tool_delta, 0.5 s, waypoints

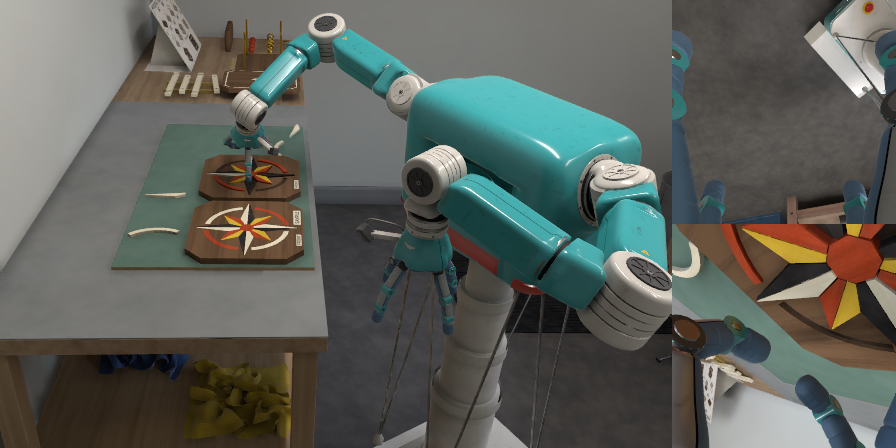R -199 703 1603, -11 74 66, -99 0 -17, 26, tips 0 -20 111, 96 0 108, 0 20 111, -95 0 109. L 154 595 809, 0 100 0, -54 0 84, 126, tips 0 73 123, 73 0 123, 0 -73 123, -73 0 123. Base. Camera 793, 3 50 87, 100 -5 0

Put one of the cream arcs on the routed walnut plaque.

R486491506502535502490t500505500i501500500m500496500r498500498 L500500500 B500500500
